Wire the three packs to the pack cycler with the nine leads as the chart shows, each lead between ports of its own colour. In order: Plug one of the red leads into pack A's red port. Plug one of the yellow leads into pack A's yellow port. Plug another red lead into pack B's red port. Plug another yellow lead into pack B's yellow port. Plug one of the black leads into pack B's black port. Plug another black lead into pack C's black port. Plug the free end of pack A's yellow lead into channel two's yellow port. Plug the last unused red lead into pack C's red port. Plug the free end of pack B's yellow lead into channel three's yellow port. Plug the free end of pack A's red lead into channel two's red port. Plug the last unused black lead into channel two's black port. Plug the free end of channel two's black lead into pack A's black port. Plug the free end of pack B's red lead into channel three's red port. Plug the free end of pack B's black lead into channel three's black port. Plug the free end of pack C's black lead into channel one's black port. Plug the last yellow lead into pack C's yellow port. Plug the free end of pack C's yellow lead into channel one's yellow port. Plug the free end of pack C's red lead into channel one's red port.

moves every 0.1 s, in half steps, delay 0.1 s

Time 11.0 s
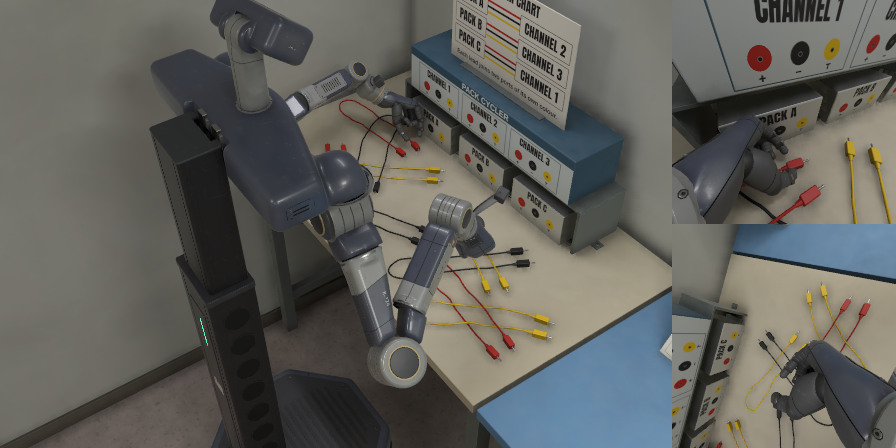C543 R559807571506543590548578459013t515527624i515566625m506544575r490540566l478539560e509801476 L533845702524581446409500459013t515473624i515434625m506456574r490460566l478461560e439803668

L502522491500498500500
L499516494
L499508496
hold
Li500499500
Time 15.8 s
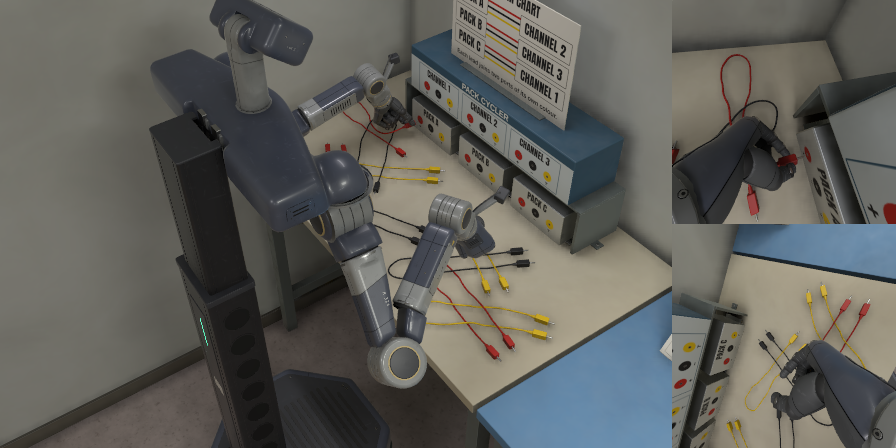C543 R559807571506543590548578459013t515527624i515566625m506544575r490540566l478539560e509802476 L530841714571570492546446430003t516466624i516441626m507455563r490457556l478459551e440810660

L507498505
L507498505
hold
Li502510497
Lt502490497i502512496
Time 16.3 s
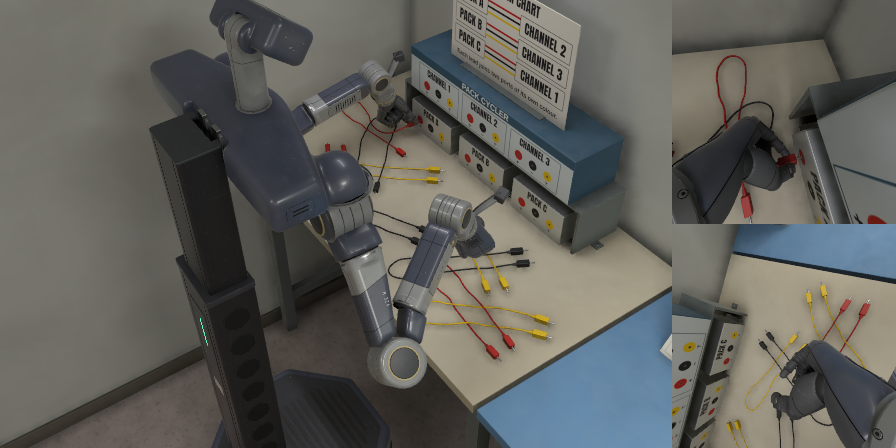C543 R558807571506543590548578459013t515527624i515566625m506544575r490540566l478539560e509802476 L532841715570571492546446430003t516466624i516441626m507455563r490457556l478459551e442808662

Lt502488496i502513495
Lt503486496i502515495
Lt503485495i503516494
Lt503483494i503518493
hold
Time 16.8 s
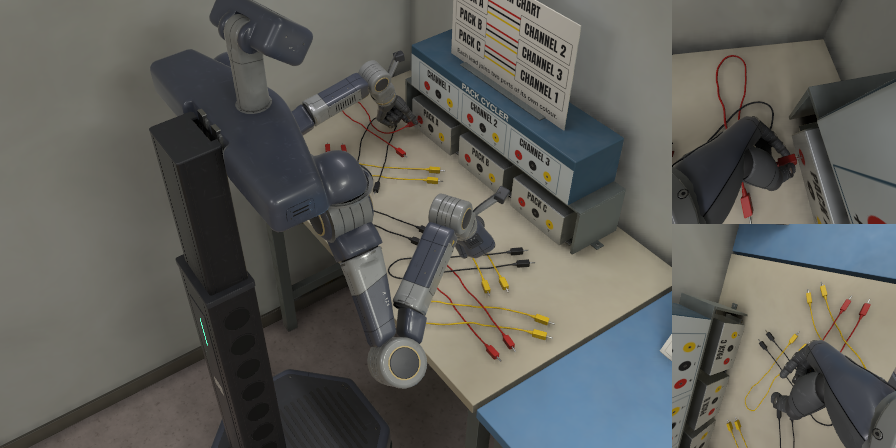C543 R558807571506543590548578459013t515527624i515566625m506544575r490540566l478539560e509802477 L532841715570571492546446430002t516465624i516442626m507455563r490457556l478459551e442808662

L502498500500498500500t504480493i504521491
L506496499500488502500t504478491i505524489
L510496498500478502500t504477491
L512496499498476502500
L513496501499478504500
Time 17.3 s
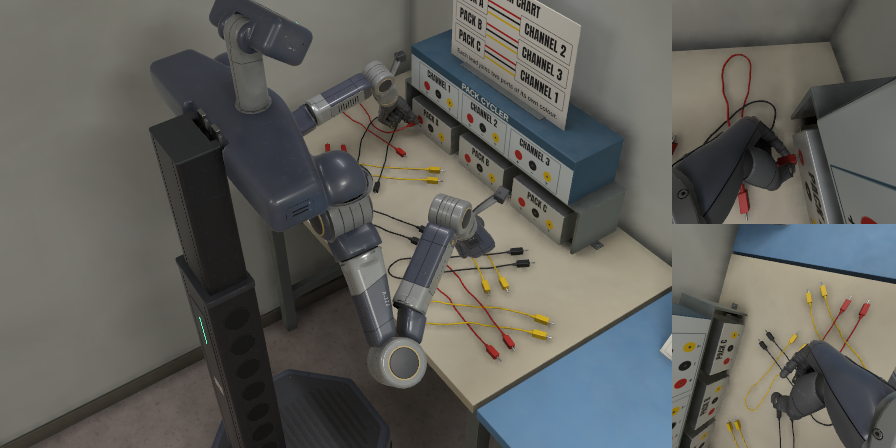C543 R558807571506543590548578459013t515527624i515566625m506544575r490540566l478539560e509802477 L533841715570572497553446434001t516465624i516442625m507455563r490457556l478459551e444808662

L513494503501480504500e523482511
L515496505500482502500
L516494507
L514494507t509479492
L515494505502500498500
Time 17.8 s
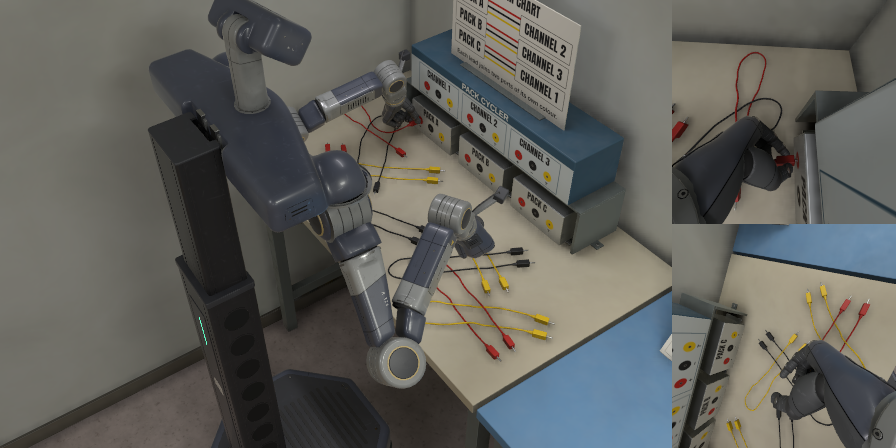C543 R558807570506543590548578459013t515527624i515566625m506544575r490540566l478539560e509801477 L534841716566574508565448445001t512464623i516441625m507455563r490457556l478459551e449805663

L515496503
L515498505
L516502507502500498500t511480492
L514500509
L512498508
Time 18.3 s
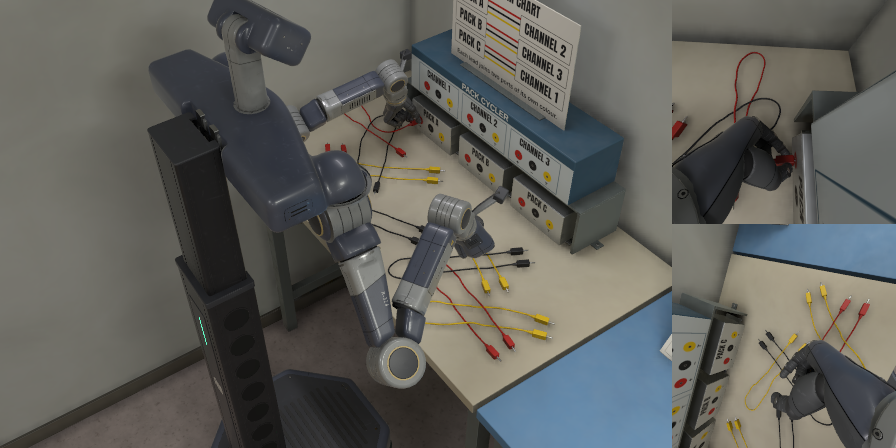C543 R558807570506543590548578459013t515527624i515566625m506544575r490540566l478539560e509801477 L535841716566574508565448445000t512463623i516441626m507455563r490457556l478459551e451804664

L512496506
L513494505
L515494505t512480492
L517496502
L517498504t506479491
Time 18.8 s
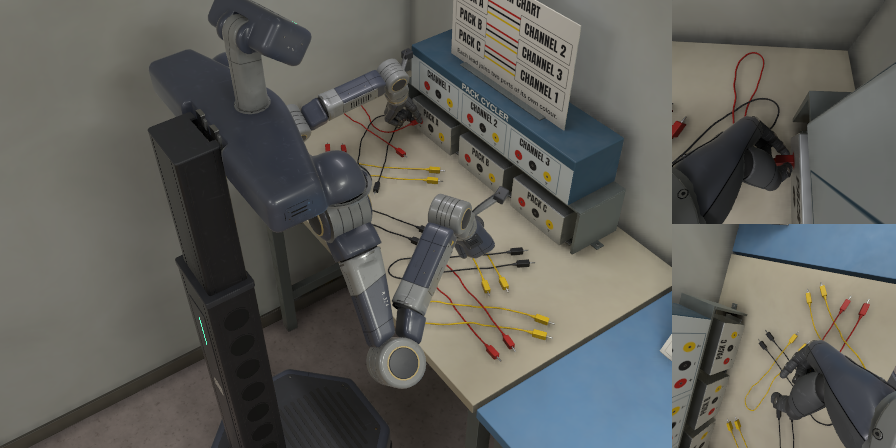C543 R558807570506543590548578459013t515527624i515566625m506544575r490540566l478539560e509801477 L535841716566575508566448445000t512463623i515440626m507455563r490457556l478459551e451804664

L515500505
L509500502503510495500
L499500496503518493500
L492500494501518496500
L488500491501514496500
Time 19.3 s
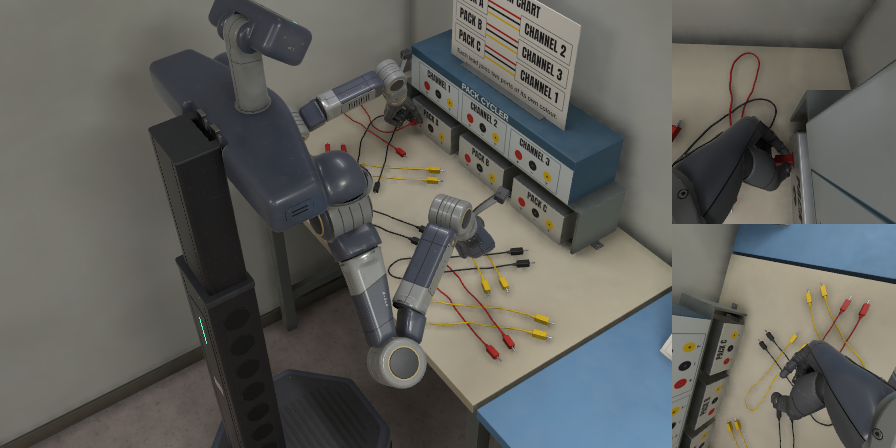C543 R559807571506543590548578459013t515527624i515566625m506544575r490540566l478539560e509801477 L535841716568573505561447441000t511462622i515440626m507455563r490457556l478459551e449805663

L490500490
L492498492500504500500
hold
Lt502479491
L497496497500500500500
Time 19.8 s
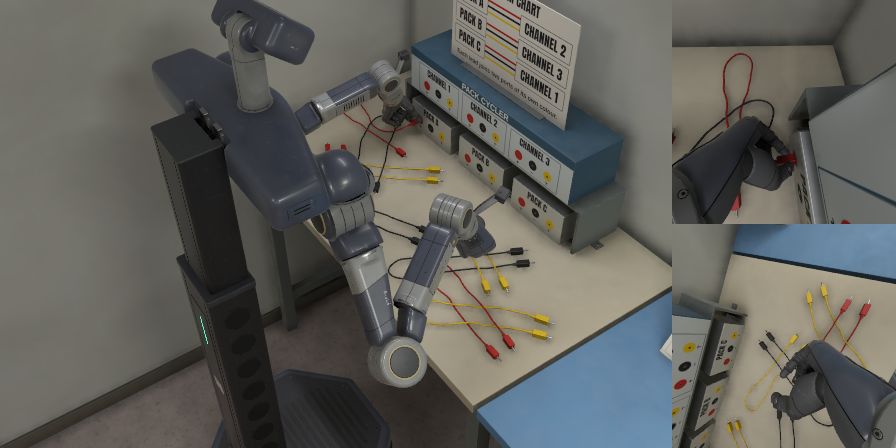C543 R559808571506543590548578459013t515527624i515566625m506544575r490540566l478539560e509801476 L535841716569572500556447436000t515463623i516440626m507455563r490457556l478459551e446807662

hold
hold
L495498497
Lt501482493i504522491
L492498494t501492498i502510497
L490498492t500501500i500499500
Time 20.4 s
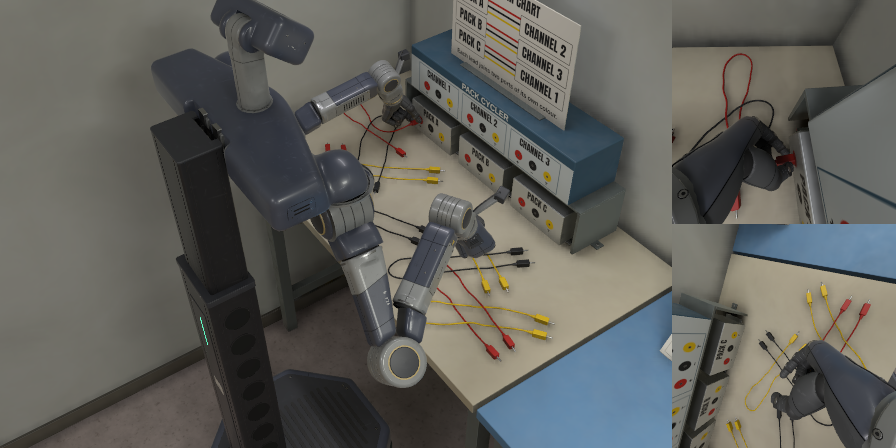C543 R559807571506543590548578459013t515527624i515566625m506544575r490540566l478539560e509801476 L535841716570572501556447436000t514463623i516440626m507455563r490457556l478459551e446806663

L490500492498500500500t500502500i500498500
Lt499503500i499497500
Lt499503500i499497500
Lt500506500i499495499m500502503r500502503l500501503
Lm500501504r500503504
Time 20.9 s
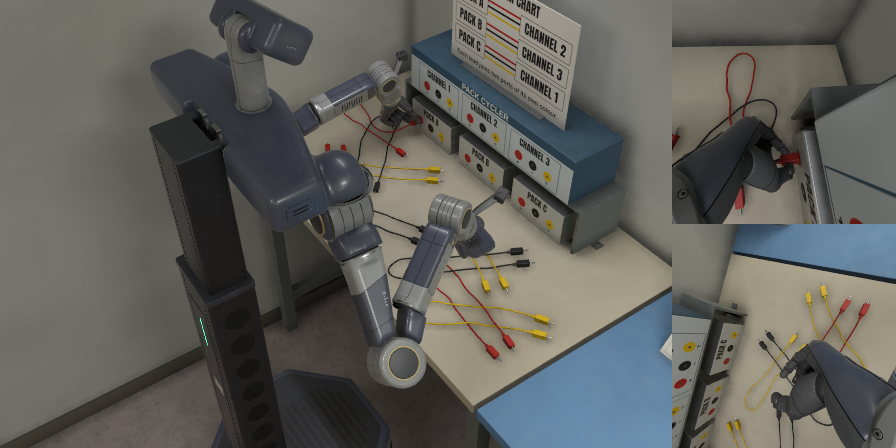C543 R558807570506543590548578459013t515527624i515566625m506544575r490540566l478539560e509801476 L533841715569572500556446437006t514467623i515436626m507455563r490457556l478459551e446807662

Lt501505501i500498500m500501507r500502507l501502506
Ll501501503
Lr500500504
Lm500500502l500500502
L496496499m500500502r500500502l500500503
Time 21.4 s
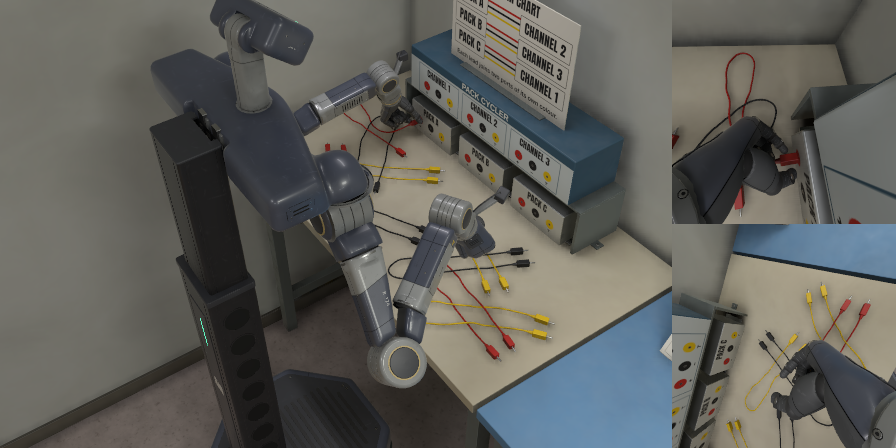C543 R559807571506543590548578459013t515527624i515566625m506544575r490540566l478539560e509801476 L534841715569572500556446437014t515473624i515433626m507457570r490460564l478461556e446807662

L492492500m500500502r500500502l500500502
L487486499m500500502l501500502
L479478497m500500502
L470470493502504502500
L476472468511520504500
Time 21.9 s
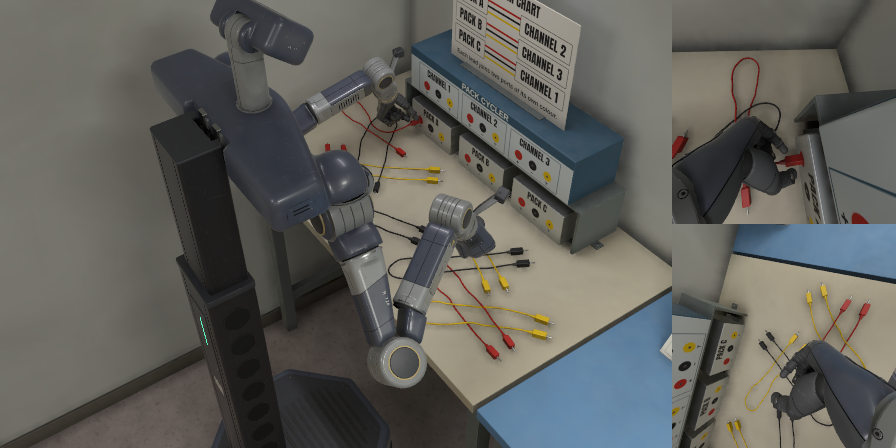C543 R559808571506543590548578459013t515527624i515566625m506544575r490540566l478539560e509801476 L530837715569572500556446437013t515473624i515433626m507457573r490460566l479461559e444808662

L490482439522538505500
L502492411530550507500e462532461
L510496393534556507500e461532454
L513498384534556505500e463534445
L512498382533556503500e465532438
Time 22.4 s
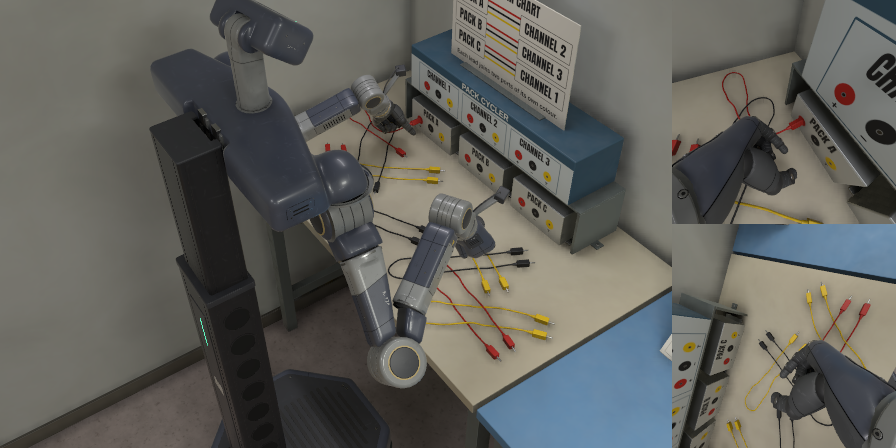C543 R559807571506543590548578459013t515527624i515566625m506544575r490540566l478539560e509801476 L529834693563577491525469408013t515473624i515433626m507457574r490460566l479461560e434815653

L512504382535556500500e465532428
L511510387533556501500e466530413
L508518410527546500500e476524411
L507528441518530498500
L504526470508516498500
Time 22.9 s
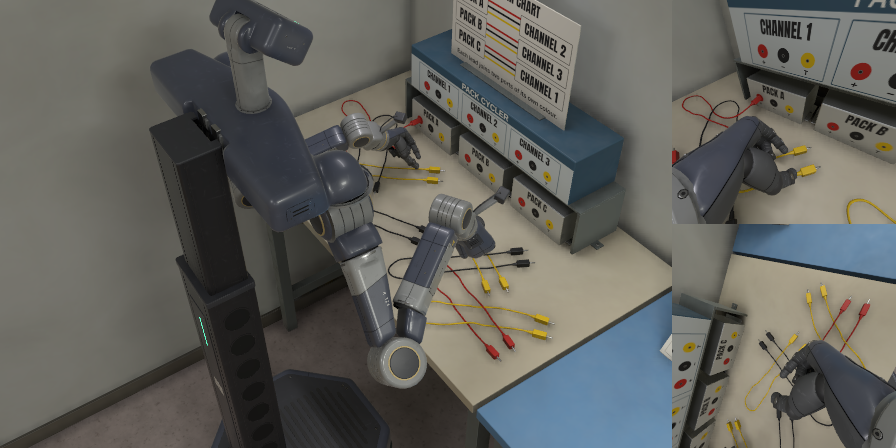C543 R559807570506543590548578459013t515527624i515566625m506544575r490540566l478539560e509801477 L532837664557581486479498402013t515473624i515433626m507457574r490460566l479461560e425823632

L500516490
L498508498500500500500
L496504501
hold
hold
